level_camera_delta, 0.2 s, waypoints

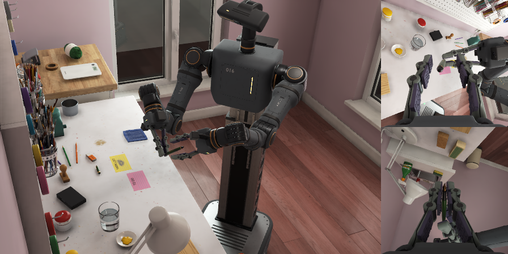R -63 983 1335, 27 61 -75, 84 24 49, 8. L -16 931 1282, -82 49 30, -11 -64 76, 44. Camera 1346, 2 55 84, 100 -3 0

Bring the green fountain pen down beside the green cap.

R502498499500500500492 L500500500
